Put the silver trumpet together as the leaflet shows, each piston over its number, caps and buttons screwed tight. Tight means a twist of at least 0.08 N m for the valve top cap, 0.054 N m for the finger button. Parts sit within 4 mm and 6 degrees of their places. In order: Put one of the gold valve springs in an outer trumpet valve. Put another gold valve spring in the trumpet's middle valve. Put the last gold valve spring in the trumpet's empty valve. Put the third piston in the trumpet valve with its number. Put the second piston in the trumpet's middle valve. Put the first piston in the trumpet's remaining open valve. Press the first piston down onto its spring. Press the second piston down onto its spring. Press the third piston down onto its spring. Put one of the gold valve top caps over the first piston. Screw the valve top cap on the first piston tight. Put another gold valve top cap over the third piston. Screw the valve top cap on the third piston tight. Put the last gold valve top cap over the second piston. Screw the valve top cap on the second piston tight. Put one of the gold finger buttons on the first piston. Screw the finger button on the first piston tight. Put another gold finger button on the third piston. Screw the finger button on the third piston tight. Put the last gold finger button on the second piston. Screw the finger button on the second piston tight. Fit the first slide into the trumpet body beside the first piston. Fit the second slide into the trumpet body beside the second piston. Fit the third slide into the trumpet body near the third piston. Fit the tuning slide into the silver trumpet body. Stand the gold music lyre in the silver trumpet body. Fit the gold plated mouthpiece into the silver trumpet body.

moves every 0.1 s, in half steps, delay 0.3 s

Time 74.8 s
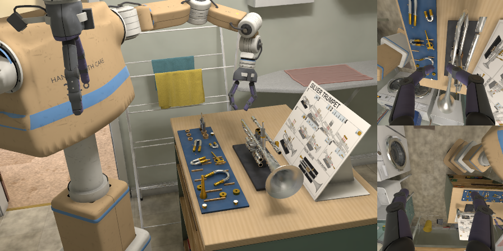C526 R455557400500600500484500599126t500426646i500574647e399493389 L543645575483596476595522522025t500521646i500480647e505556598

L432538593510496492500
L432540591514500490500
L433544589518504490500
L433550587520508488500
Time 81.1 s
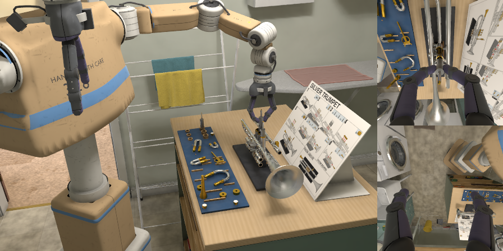C526 R455557400500600500484500599126t500426646i500574647e399493389 L563649551500600501599500515009t500512645i500487646e519558573

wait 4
L496500500
L494506502498500502500
L494508502
L496510500
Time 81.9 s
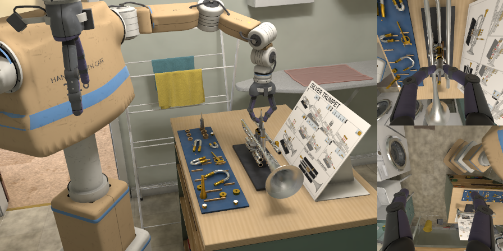C526 R455557400500600500484500599126t500426646i500574647e400493389 L563649551500600501599500515009t500512645i500487646e519558573

L496514500
L496518498
L496518498
L496518500
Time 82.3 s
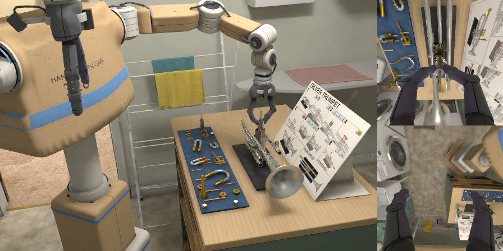C526 R455557400500600500484500599126t500426646i500574647e400493389 L563652551499600500599501515009t500512645i500487646e519560572

L496520500
L496522500
L496516502
hold
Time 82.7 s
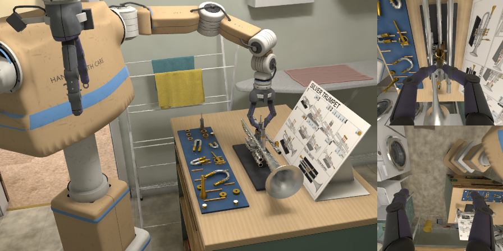C526 R454557400500600500484500599126t500426646i500574647e400493389 L563656551499600500599501515009t500512645i500487645e519562571

hold
hold
Lt500480490i500531483
Lt500493497i500512496
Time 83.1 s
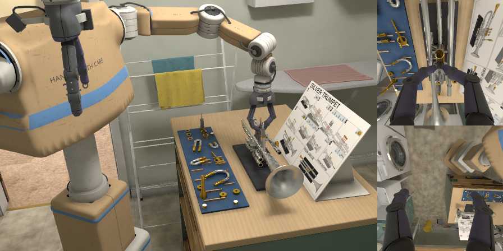C526 R454557400500600500484500599126t500426646i500574647e400493389 L563658551499600500599501515009t500512645i500486646e519563570

Lt500501500i500499500
Lt500503500i500497500
Lt500504500i500496500
hold
Lt500502500i500498500
Lt500502500i500498500
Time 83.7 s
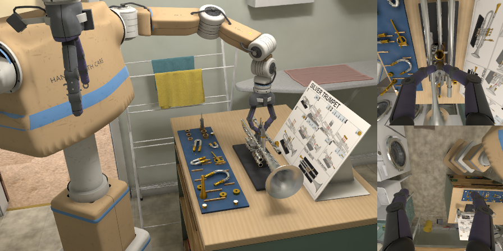C526 R455557400500600500484500599126t500426646i500574647e400493389 L563659551499600500599501515017t500516645i500483646e519563570

L496492498t500503501
L496476498t500503501i500498501
L496456500
L496440500
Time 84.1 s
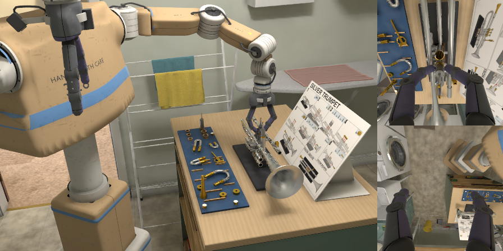C526 R454557400500600500484500599126t500426646i500574647e399493389 L563659551499600500599501515022t500519645i500481646e519563571

L492436504
L475450530
L455470561
L441492583
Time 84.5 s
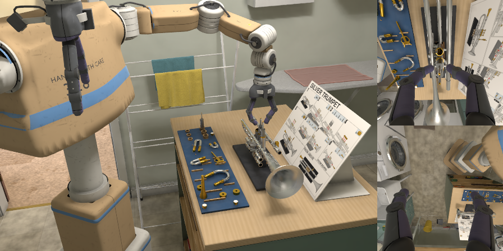C526 R455557400500600500484500599126t500426646i500574647e400493389 L562646552499600500599501515025t500521646i500479647e518557574

L434510597500500500500
L430520601
L432522597
L432526595
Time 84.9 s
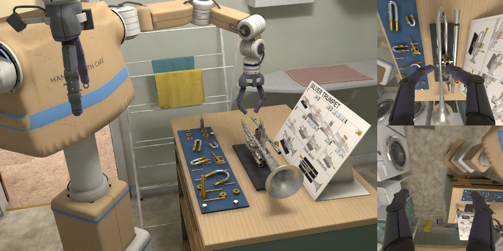C526 R454557400500600500484500599126t500426646i500574647e399493389 L551646568500600500599500515025t500521646i500479647e509556593

L430528595
L432530595
L430534597
L434534593
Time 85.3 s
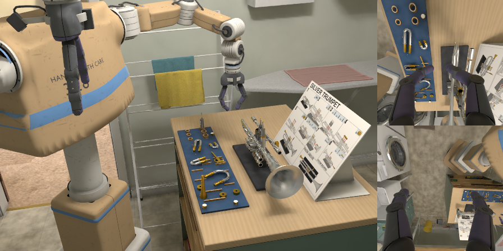C526 R454557400500600500484500599126t500426646i500574647e400493389 L537652589500600500599500515025t500521646i500479647e494558609

L434536595502500498500e438506529
L436540591e446508523
L437542589
L445542577
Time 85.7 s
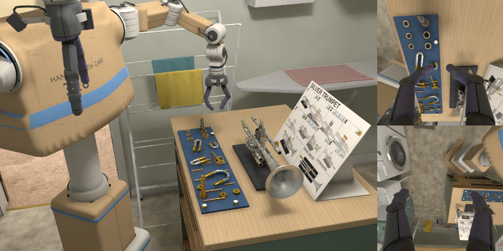C526 R454557400500600500484500599126t500426646i500574647e400493389 L523660611500600500599500515025t500521646i500479647e479560618

L457538557
L473528534e510496498
L486518516e516494494
L494510506
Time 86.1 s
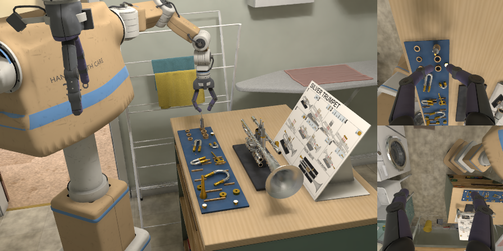C526 R454557400500600500484500599126t500426646i500574647e400493389 L511671628500600500599500515025t500521646i500479647e474560620

L496504502
hold
hold
hold
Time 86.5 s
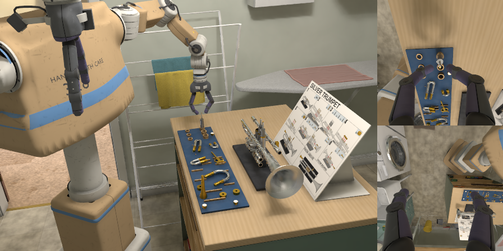C526 R455557400500600500484500599126t500426646i500574647e400493389 L510673630500600500599500515025t500521646i500479647e476560619

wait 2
L496512498
L496530498
L498536500
L498536500
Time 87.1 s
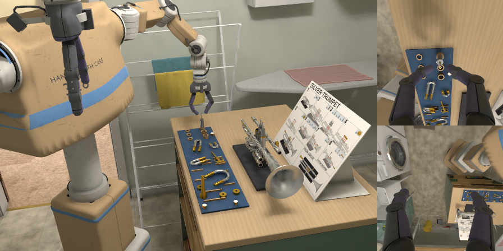C526 R454557400500600500484500599126t500426646i500574647e400493389 L510675630500600500599500515025t500521646i500479647e477560619

L498528500
L498518498t500496500i500506500
L496510498e508512494
L496502500500498500500t500496500i500506499e502510496
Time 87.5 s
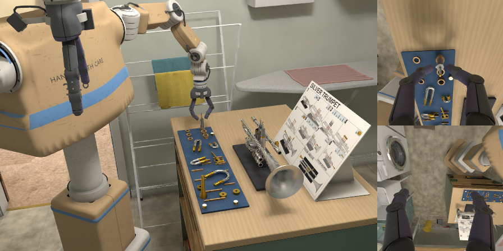C526 R455557400500600500484500599126t500426646i500574647e400493389 L510683630500600500599500515025t500521646i500479647e484564615

L498498500i500504498e502506498
Lt500491497i500514495e502502498
Lt500485494i500522490
Lt500483493i500524489
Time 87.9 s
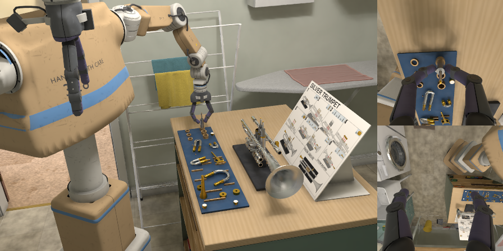C526 R454557400500600500484500599126t500426646i500574647e400493389 L510685630500600500599500516015t500517646i500485647e485565614

L498494498t500482491i500525487
L496480498t500474486i500535478
L498464496t500474485i500537476
L506452486t500473485i500538476
